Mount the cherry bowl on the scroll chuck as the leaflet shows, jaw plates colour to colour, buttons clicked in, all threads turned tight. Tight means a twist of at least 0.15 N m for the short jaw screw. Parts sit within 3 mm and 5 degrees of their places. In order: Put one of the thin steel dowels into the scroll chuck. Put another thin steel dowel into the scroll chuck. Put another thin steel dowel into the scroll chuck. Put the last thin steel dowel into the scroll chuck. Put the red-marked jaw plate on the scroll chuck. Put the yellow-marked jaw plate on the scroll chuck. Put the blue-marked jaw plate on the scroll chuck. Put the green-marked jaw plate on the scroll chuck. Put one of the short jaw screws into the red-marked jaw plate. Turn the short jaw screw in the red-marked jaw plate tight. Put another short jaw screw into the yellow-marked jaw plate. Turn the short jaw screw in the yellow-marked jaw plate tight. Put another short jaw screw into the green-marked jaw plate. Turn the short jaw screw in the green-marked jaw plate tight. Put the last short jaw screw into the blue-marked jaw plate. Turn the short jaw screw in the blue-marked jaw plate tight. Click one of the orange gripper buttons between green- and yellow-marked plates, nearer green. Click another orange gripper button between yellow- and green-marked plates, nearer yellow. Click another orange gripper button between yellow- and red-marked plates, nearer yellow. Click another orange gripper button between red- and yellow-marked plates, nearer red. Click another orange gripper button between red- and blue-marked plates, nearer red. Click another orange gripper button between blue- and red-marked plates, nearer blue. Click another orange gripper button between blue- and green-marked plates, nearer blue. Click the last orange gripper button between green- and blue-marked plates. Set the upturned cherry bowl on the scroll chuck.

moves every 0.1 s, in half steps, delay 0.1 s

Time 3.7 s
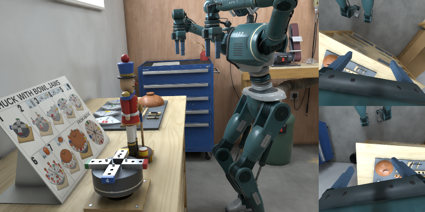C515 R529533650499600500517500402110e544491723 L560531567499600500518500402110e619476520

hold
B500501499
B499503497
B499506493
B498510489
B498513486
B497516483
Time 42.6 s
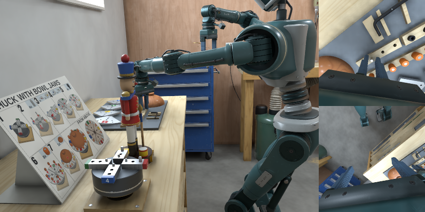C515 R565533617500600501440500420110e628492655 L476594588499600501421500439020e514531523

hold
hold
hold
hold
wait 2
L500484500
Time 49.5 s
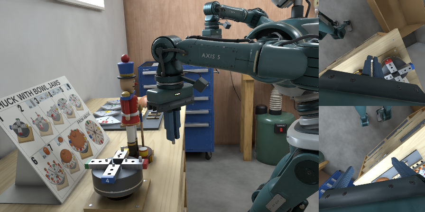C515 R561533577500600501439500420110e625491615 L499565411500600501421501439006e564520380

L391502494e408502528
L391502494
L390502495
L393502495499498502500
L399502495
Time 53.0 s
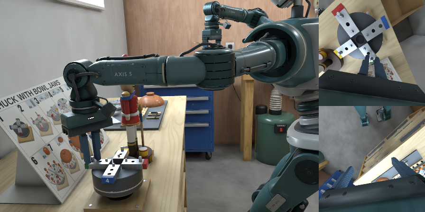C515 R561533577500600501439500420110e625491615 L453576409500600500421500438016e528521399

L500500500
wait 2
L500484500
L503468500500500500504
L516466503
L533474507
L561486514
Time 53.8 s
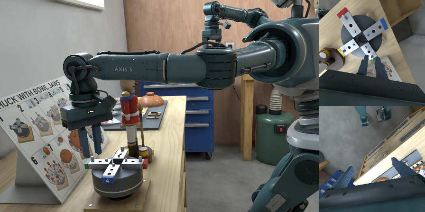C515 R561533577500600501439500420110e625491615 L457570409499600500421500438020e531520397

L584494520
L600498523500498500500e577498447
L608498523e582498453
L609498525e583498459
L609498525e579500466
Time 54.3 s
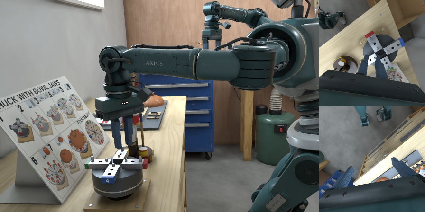C515 R561533577500600501439500420110e625491615 L479569414498600500422499437020e551519384

L609498525501498498500
L609498525
L608498523
L608500523e582506485
L605500524501498498500
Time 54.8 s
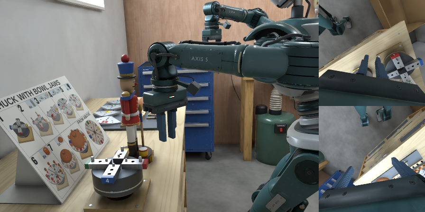C515 R561533577500600501439500420110e625491615 L509568421498600500423499437020e572519379

L598500523
L579500518
L557500513
L534500509
L519500505
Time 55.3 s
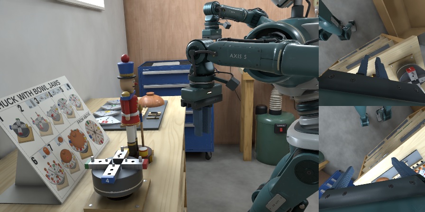C515 R561533577500600501439500420110e625491615 L527568425499600500423499436020e586519378

hold
hold
hold
B501499499
B504496492
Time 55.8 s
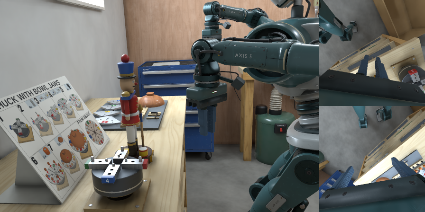C515 R561533577500600501439500421110e625491615 L528568426499600501423500436020e587519379

B509490480
B516483465
B522476451
B527470439
B531466431
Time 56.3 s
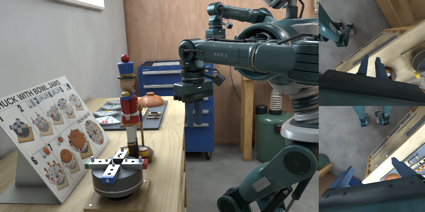C515 R574533601500600501427501431110e640491627 L518569458499600501414500449020e571519398

B533463425
B534462423
B532463425
B530465429
B527469436
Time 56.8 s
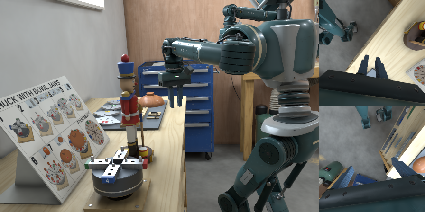C515 R602533634500600501413500451110e675491643 L512568508500600501404500472020e546519442

L501500498 B523475447
B518481460
B512488474
hold
hold
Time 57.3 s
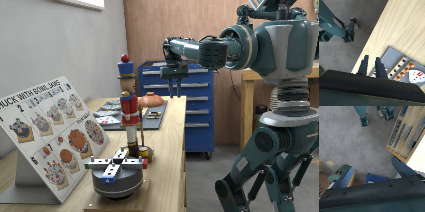C515 R619533648500600500407500463110e693491648 L514568535499600500401499485020e539519464

hold
hold
hold
hold
hold
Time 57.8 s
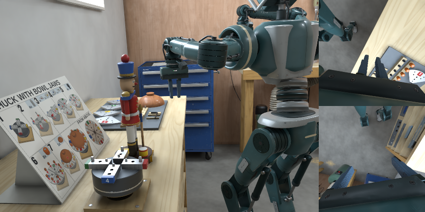C515 R618533648500600501407500462110e692491648 L513568534499600501401500484020e540519464

L490504515500496500500
L479508535500492500500
L463516561500486500500
L451520579500480500500e407498566
L445524592500478500500e403504578
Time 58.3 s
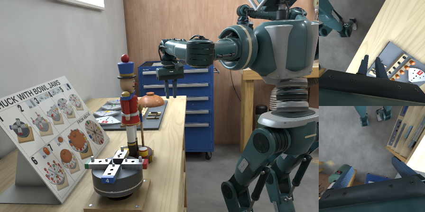C515 R618533647500600501407500462110e692491648 L506571545500600501403500475020e526518472

L444524597499478502500e409504586
L443524595500478503500e421504590
L443524595502476501500e432506592
L441524597502476501500
L441524597502476501500
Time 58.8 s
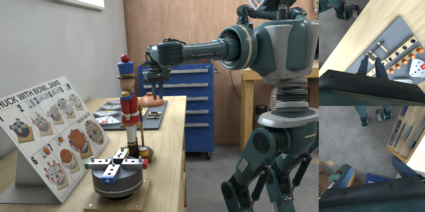C515 R618533648500600501407500462110e692491648 L492577570500600500410500456020e506520496

L441522597502478501500
L442522592502478501500
L449520585500480503500
L459520570500482503500
L472524544
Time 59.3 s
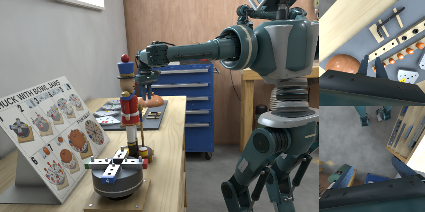C515 R618533648500600501407500462110e692491648 L478583593499600500420499440020e497522520

L484530520502494501500
L492526506
L499516502
L499506502
hold
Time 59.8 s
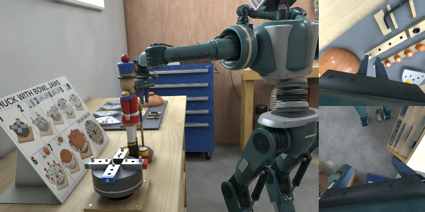C515 R618533648500600501407500462110e692491648 L476588596498600501422499438020e497524524

hold
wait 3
L503510503
L505518507
L503522505
L502520504
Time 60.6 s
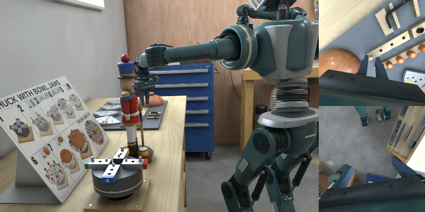C515 R618533648500600501407500462110e692491648 L477591597498600501422499438020e497524525

L502518501
L500514500
L500508500
hold
L500500500
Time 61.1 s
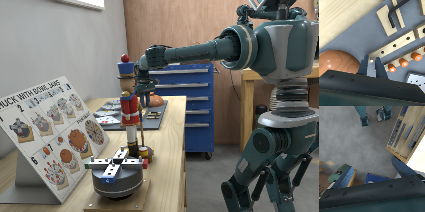C515 R618533648500600501407500462110e692491648 L477594597498600501422499438020e497525525

L500500500500500500480
hold
hold
hold
hold
hold
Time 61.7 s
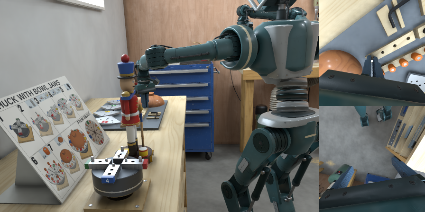C515 R618533648500600501407500462110e692491648 L477594597498600501422499438006e497525525

L500484500
L500468500
L501456498
L504454495498502499500
L513458485498508499500
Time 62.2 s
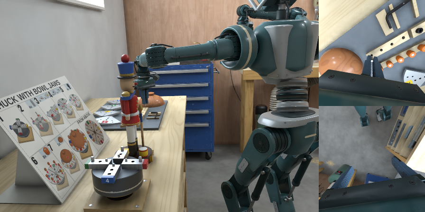C515 R618533648500600501407500462110e692491648 L477586597499600501422499438006e497524524

L525468469500516500500
L538472451500524500500
L549472437500530500500
L558472429498534499500
L561470426498536499500
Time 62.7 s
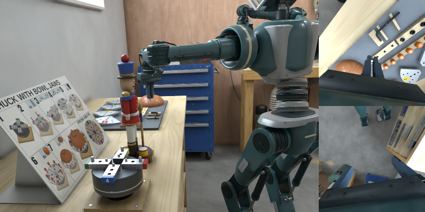C515 R618533648500600501407500462110e692491648 L488579584498600501410499457006e500521509

L562470424498538499500e530492419
L562470424500538497500e536496421
L562470424500536497500e539502424
L561470426498536499500
L558472426498536499500
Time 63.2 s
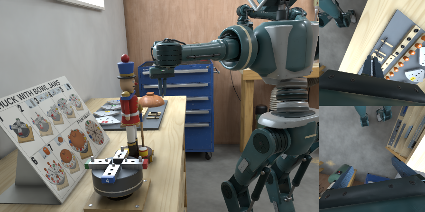C515 R618533647500600501407500462110e692491648 L504571564498600501401499489006e510520489

L555474429498534499500
L547478443498528499500
L535482457498522499500
L523488472498514499500e524506473
L514492483500508500500e515510484
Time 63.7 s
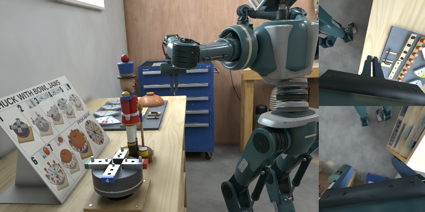C515 R618533648500600501407500462110e692491648 L515565551499600501401499512006e521520476

L506496492500504500500
hold
hold
hold
B498501504
B495505513
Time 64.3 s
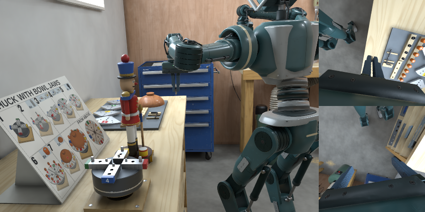C515 R618533647500600501407500462110e692491648 L515565549499600500401499513006e522521475

B489510528
B483515543
B478520556
B474523565
B472525572
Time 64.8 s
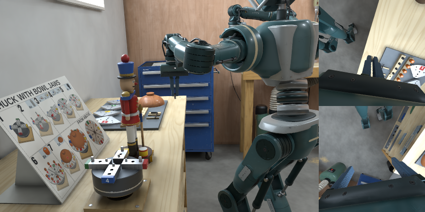C515 R595533630500600501416500446110e671491645 L512565514499600500400499494006e531521447

B470525576
B469526577
B471525574
B474523567
B477519559
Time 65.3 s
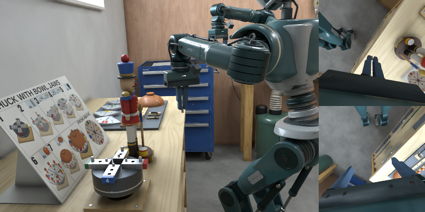C515 R570533600500600501432501427110e637491632 L518565468499600500404499471006e556521404

B481516547
B487511533
B493506518
hold
L500500503
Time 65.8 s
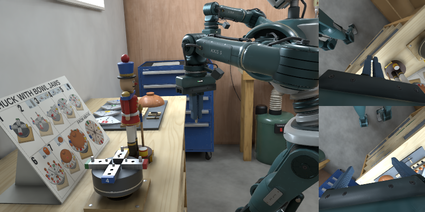C515 R562533586500600501440501420110e626491625 L525565449499600500408499461006e569521389

hold
hold
hold
hold
hold
L487500487500498500500
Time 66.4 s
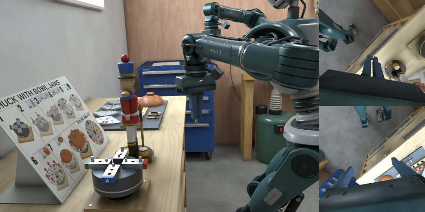C515 R563533587500600501440500420110e626491625 L524565450499600500408499461006e568521390

L472500472500496500500
L452500451500494500500
L435500434500492500500e504500498
L426500424500490500500e497502500
L422500421500490500500e487500503
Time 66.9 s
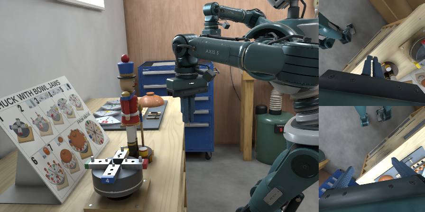C515 R563533587500600501440500420110e626491625 L513565439499600500410499456006e569520389

L421500420499490502500e479498504
L419500419499490502500e471498507
L418500420499488502500e465498508
L418502420499488502500e460498511
L420502421499490502500e453498513
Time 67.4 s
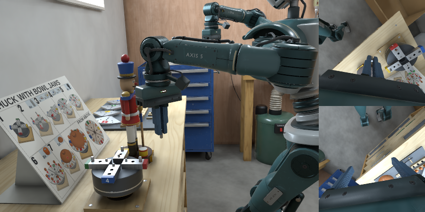C515 R563533587500600501440500420110e626491625 L493565418499600500415500448006e562520391

L421502420500490500500
L421502420499490502500
L423504424499490502500
L432504434499492502500
L447508449499494502500
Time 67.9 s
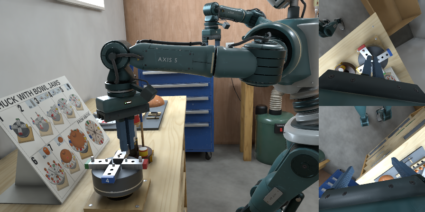C515 R563533587500600501440500420110e626491625 L472566396500600501420500440006e547519397

L466518469499496502500
L481526485
L494524495
L497516500
hold
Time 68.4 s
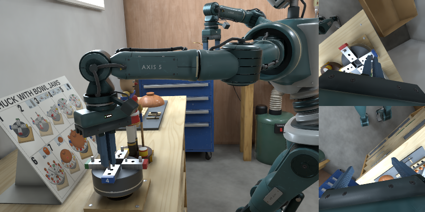C515 R563533587500600501440500420110e626491625 L467571391499600500421499438006e542519400

L500502500
L500500500
hold
hold
hold
hold
L499500502
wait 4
L499502502
L500504503
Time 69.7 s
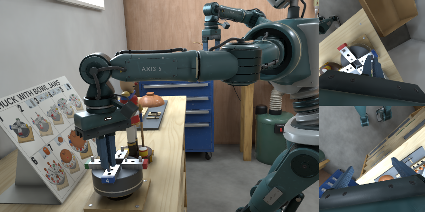C515 R563533587500600501440500420110e626491625 L467571391499600500421499438006e542519400

L500506503
L500508500
L500508500
L500512500
L500514500
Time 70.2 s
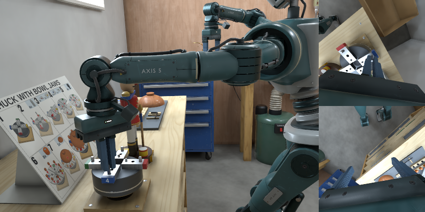C515 R563533587500600501440500420110e626491625 L467574392499600500421499438006e542519400

L499514502
L499510502
L499506502
hold
hold
L499502502500500500510
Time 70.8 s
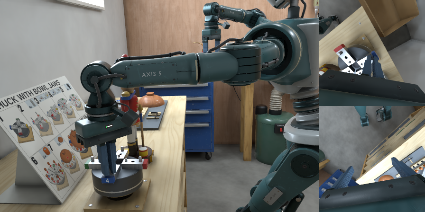C515 R563533587500600501440500420110e626491625 L467576392499600500421499438006e542520400

hold
hold
L501500498
hold
hold
